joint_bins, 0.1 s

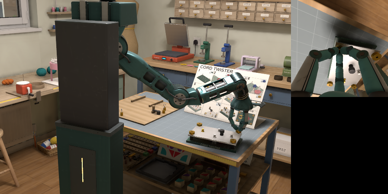R joints 61 46 65 25 -80 142, 402 -481 71, 0 0 -100, -94 34 1, 5, tips 0 -11 152, 9 5 152, -10 6 152. Torso joints 677. Base. Camera -1104 -643 651, 88 37 -29, 40 -92 2

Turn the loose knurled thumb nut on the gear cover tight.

126 126 135 114 129 148 9 128 128 128 128 128 128 128 128 128 128 128 128 128
